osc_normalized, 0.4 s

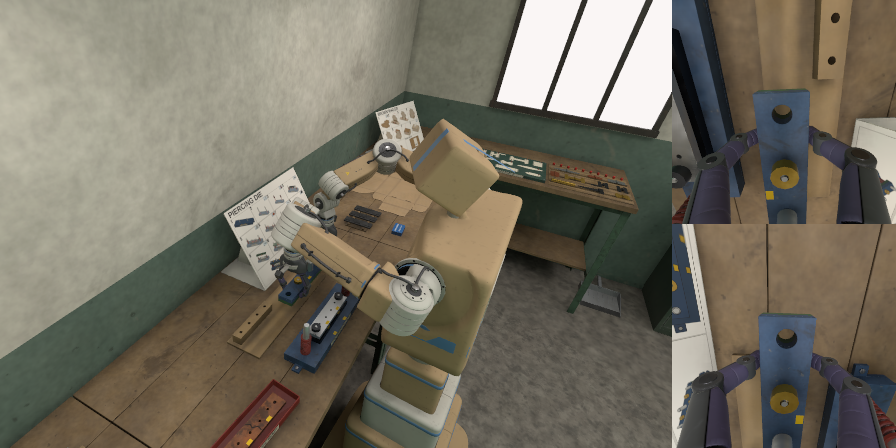R 451 -119 68, 0 -1 -100, -100 -6 0, 42, tips 0 -29 145, 0 30 146. L 436 90 67, 0 0 -100, 100 7 0, 42, tips 0 30 146, 0 -30 146. Base. Camera -93 849 938, 39 -74 -55, -86 -50 7

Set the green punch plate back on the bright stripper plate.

[-0.049, 0.053, 0.311, 0.000, 0.000, 0.000, 0.56, 0.000, 0.000, 0.000, 0.000, 0.000, 0.000, -0.044, 0.055, 0.330, 0.000, 0.000, 0.000, 0.56, 0.000, 0.000, 0.000, 0.000, 0.000, 0.000, 0.000, 0.000, 0.000]
